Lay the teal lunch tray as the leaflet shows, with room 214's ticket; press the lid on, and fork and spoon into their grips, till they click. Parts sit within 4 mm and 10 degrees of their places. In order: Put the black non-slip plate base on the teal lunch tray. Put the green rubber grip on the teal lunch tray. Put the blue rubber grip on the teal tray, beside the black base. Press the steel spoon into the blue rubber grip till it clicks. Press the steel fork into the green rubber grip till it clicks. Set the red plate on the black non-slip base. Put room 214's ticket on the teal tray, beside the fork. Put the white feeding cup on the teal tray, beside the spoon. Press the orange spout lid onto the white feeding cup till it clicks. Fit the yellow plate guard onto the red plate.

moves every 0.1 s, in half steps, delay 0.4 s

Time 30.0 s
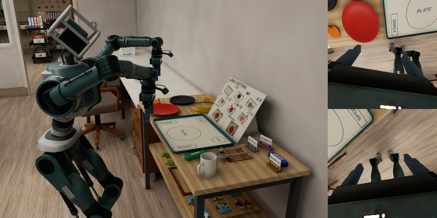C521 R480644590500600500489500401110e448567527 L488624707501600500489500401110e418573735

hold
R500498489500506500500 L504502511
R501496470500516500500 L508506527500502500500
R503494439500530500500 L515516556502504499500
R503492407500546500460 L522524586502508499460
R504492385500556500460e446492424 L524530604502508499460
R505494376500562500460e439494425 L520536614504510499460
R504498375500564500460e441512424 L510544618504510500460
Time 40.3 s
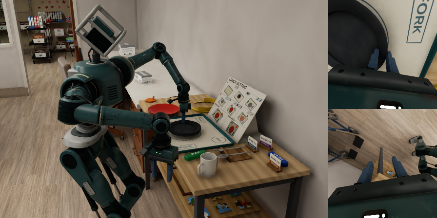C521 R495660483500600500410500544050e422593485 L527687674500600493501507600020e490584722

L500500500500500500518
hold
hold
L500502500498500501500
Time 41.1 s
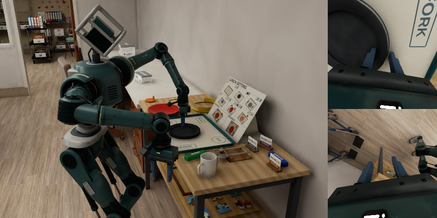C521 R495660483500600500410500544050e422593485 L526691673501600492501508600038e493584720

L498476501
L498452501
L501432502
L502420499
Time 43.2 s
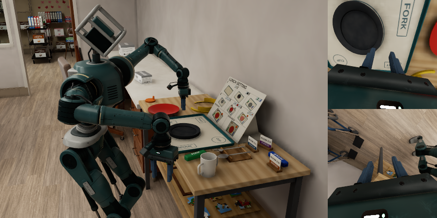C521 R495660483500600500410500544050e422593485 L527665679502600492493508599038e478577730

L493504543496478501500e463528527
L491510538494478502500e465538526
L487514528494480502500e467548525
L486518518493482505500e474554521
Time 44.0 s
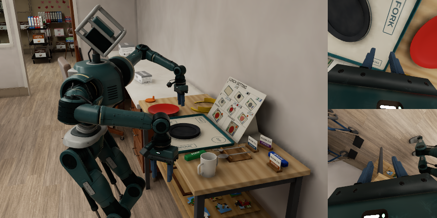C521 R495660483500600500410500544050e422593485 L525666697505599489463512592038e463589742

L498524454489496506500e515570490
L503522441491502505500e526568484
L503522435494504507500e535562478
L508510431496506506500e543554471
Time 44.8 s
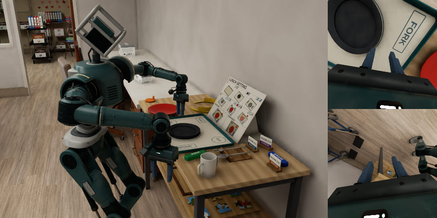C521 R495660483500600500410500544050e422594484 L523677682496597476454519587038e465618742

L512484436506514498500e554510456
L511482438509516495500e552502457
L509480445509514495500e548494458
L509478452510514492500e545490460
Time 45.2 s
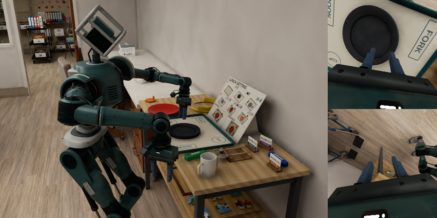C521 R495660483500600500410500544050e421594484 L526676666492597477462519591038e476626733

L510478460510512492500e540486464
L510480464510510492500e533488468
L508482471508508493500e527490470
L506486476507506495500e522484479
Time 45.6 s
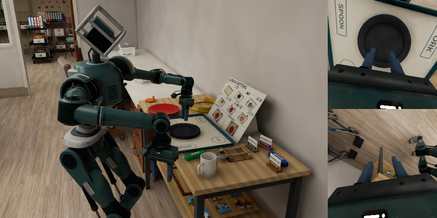C521 R495660483500600500410500544050e422593484 L528672653494599484473514595038e487627724

L504488483507506495500
L504490488505504496500
hold
L501498497
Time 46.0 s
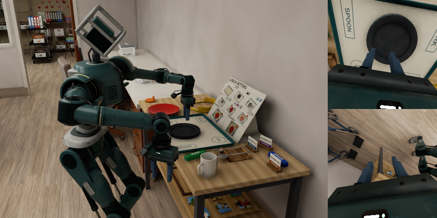C521 R495660483500600500410500544050e422594484 L530668646498600491481508598038e495624717

hold
hold
hold
L501498485500498500500
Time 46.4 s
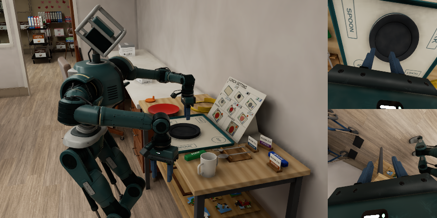C521 R495660483500600500410500544050e422594484 L530666644500600494483506598038e498622714

L504496464502496499500
L508492435502492499500
L509490411502486499512
L510498396503484501500
L509506388503484501500
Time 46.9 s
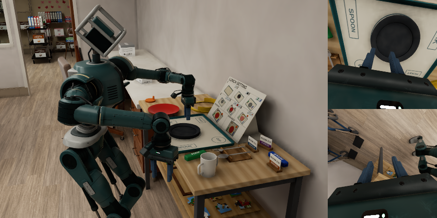C521 R495660483500600500410500544050e422594484 L531666642500600494482506598038e499623713

L510518385502482499500
L510528389502482499500
L511540393502484499500
L512548395502484499500e498504394
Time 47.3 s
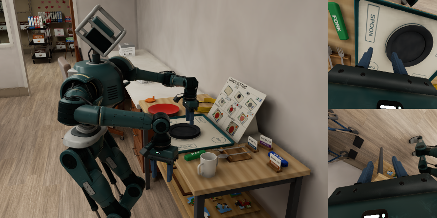C521 R495660483500600500410500544050e422594484 L533665622500600496472504596050e506624696

L509552405502486499500
L509550415502488499500
L505542438502490499500
L505530462499494498500
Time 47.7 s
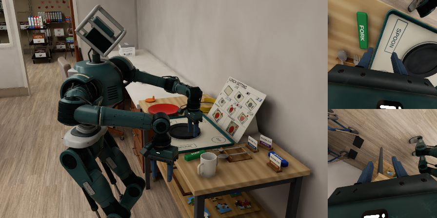C521 R495660483500600500410500544050e422594484 L535672598500600498460501592050e510626672

L503514484
hold
hold
L503508501
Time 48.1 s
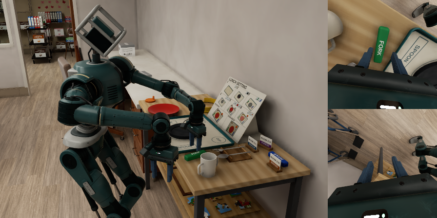C521 R495660483500600500410500544050e422594484 L537682581500600500452500588050e507627649

L503516503500498500500
L501528504
L501536504
L501536502
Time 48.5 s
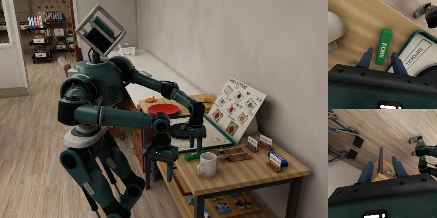C521 R495660483500600500410500544050e422594484 L537683580500600500452500588050e506628649

L501530502
L500520500
L500510500
hold
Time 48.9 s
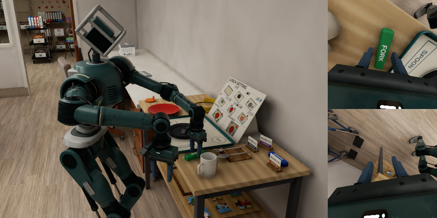C521 R495660483500600500410500544050e422594484 L537689581500600500451500587050e505630649

hold
L500500500500498500460
L500500500500498500460
L500500500500500500460
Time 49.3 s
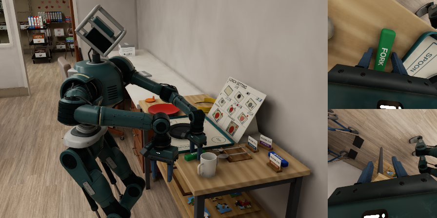C521 R495660483500600500410500544050e422594484 L537693581500600500451500587050e504632648

L500500500498500501464
hold
L500500500500500500500
hold
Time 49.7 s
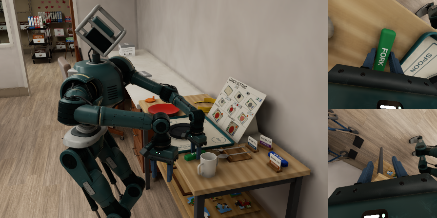C521 R495660483500600500410500544050e422594484 L537693581500600500451500587031e504632648

hold
L500490504
L496476512
L491460533500502500500
L483452556500504500500
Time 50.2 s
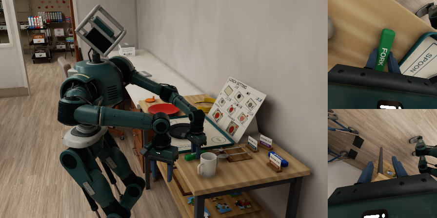C521 R495660483500600500410500544050e422594484 L537693581500600499451501587026e504632649

L475460582500506500500
L468470602500506500500e511498614
L464482614501506502500e501498621
L465490616501508502500
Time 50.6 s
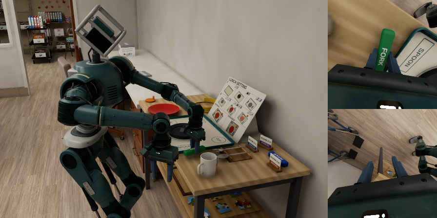C521 R495660483500600500410500544050e422594484 L536687586501600499452501588026e506631654

L463496617501508502500
L463496617501508502500
L464498619501506502500
L464500619501506502500
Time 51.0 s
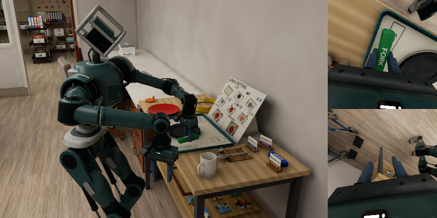C521 R495660483500600500410500544050e422594484 L529681608501600499456502590026e508631677

L463500617501508502500
L464500614501508502500
L465500616500508500500
L463502617500508500500
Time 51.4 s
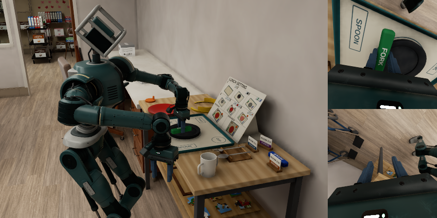C521 R495660483500600500410500544050e421594484 L521680633501600499461502592026e502630703

L464504614501506502500
L465510612501506502500
L468522606500506500500
L471530594500506500500
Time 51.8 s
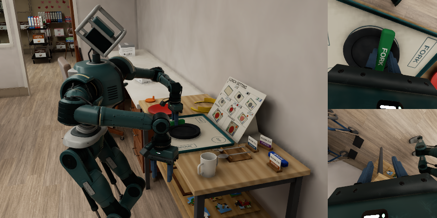C521 R495660483500600500410500544050e421594484 L513680659501600498466502594026e487624726

L479528568
L487522544502502499500
L493512522
hold
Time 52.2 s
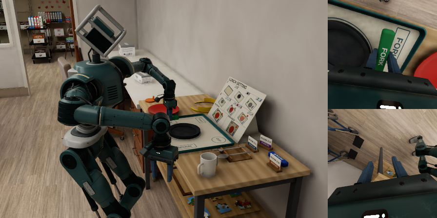C521 R495660483500600500410500544050e421594484 L505684682501600498471502596026e466611742

hold
hold
L501504497498500501500
L499512498
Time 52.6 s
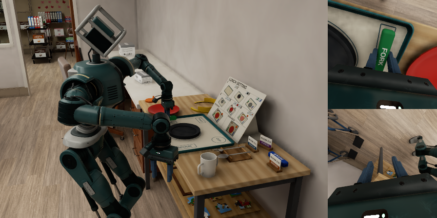C521 R495660483500600500410500544050e421594484 L503688690501600499472501596026e458605745

L497518499498500501500
L497518499
L500514500
L502510499
hold
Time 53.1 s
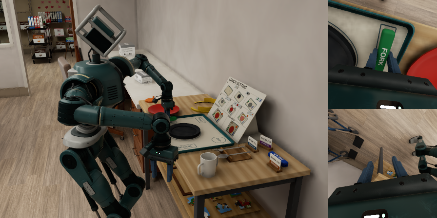C521 R495660483500600500410500544050e421594484 L503689690501600498472502596026e459606745

L500502500498502501519
L500502500498502501500
hold
L499500498500500500500
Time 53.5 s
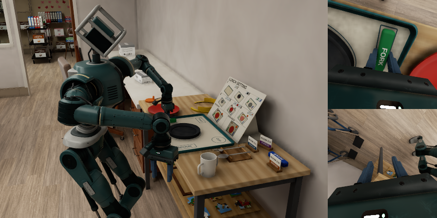C521 R495660483500600500410500544050e422594484 L502692690501600498472502596026e460607745

hold
hold
hold
hold
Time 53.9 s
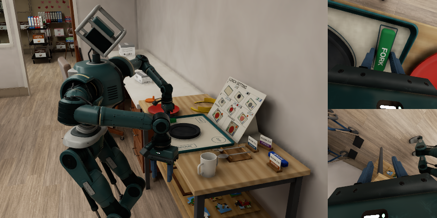C521 R495660483500600500410500544050e422594484 L503692690501600497473503596044e459607745

R496496491502504499500 L500490500
R492492479503508497500 L500478500
R485488461504514494500 L503458497500496500500
R479486446505520492500e468502495 L506442487500492500500
R474488431509526490500e462506495 L512434463500484500500
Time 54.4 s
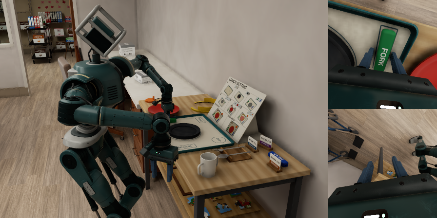C521 R495660483500600500411500545050e422594484 L502692690501600497473503596045e459607745

R471494423511530489500e464508496 L520436439500472500500
R469506418511532489500 L528440415503460501500
R469514418511532489500 L534444397503452501500e601552449
R471524423511530489500 L536448390501450502500
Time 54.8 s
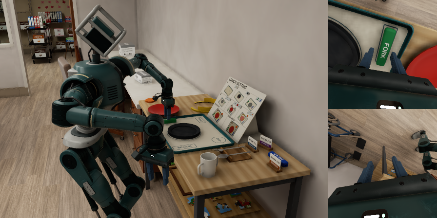C521 R492657473505600504417502555050e417594484 L503682688501600497469503595045e458605745

R473530429512526491500 L537452390501448502500
R481528443509520495500 L534462393503448501500
R486522458507516495500 L531472396502452499500
R493514477 L523484421499464498500
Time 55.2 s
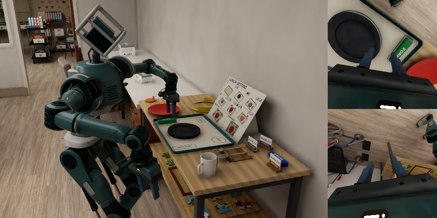C521 R485659456515598510433503574050e410597483 L510669668501600498441502581045e473613738

R496508489502504499500 L515494449500476500500
L508498476500488500500
hold
hold
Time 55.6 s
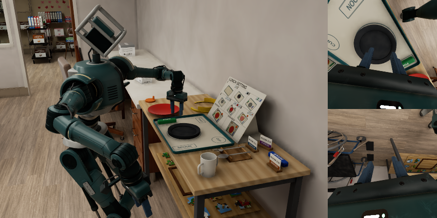C521 R481665444521597514444500583050e411599483 L517661646501600500417501555045e495620719

hold
hold
hold
R497500499
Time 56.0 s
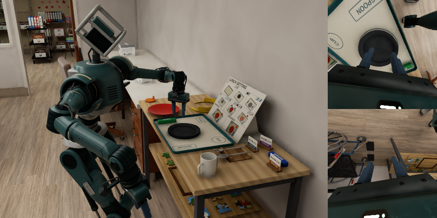C521 R481665444521597514445500583050e412600483 L518660641501600500412501548045e499621712

hold
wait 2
B500499502
B500497507
B500493514
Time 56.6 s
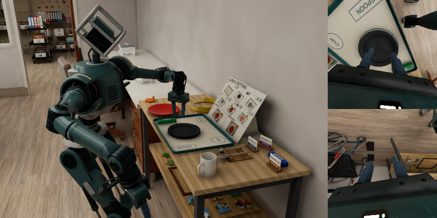C521 R481665443521597514445500583050e412600483 L518660641501600500413501548045e499622712

B501489522
B502486529
B502483536
B503480542
B503476549
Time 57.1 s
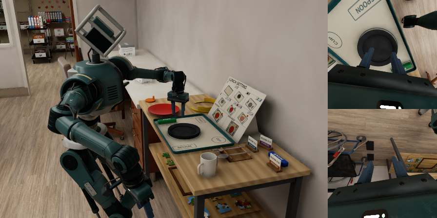C521 R484665444521597515443500582050e415600481 L517661642501600500412501547045e497622713

B504473555
B504471560
B505470564
B505468568
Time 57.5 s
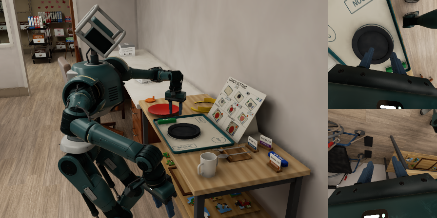C521 R501665445519597517435500576050e428600476 L513660646501600500407501537045e486622714

B506465573
B506464575
B506463578
B506462580
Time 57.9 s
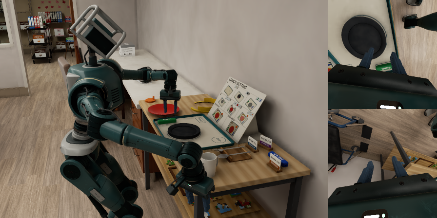C521 R530665452516597520422500563050e453600469 L506660652501600500402501520045e466622714

B507462581
B507462580
B507462580
B506462579
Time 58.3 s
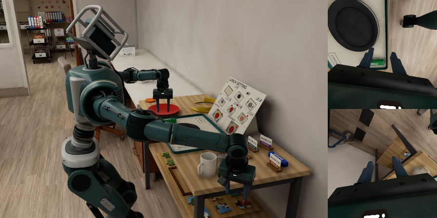C521 R564665468511597523410500543050e485600467 L495660657501600500400501497045e443622708

B506463577
B506464575
B506466572
B505468569
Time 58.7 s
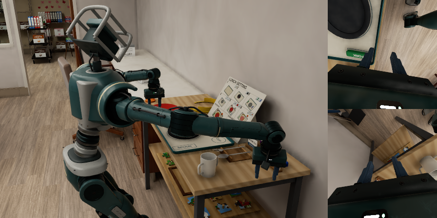C521 R595665493505597525402500520050e519600473 L483660660501600500404501473045e419622697

B504470564
B504472558
B504475552
B503478547
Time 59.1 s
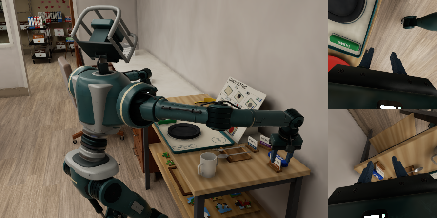C521 R618665523499597526400500497050e548600486 L471660660501600501412501452045e400622681

B503481541
B502484533
B501487526
B501491519
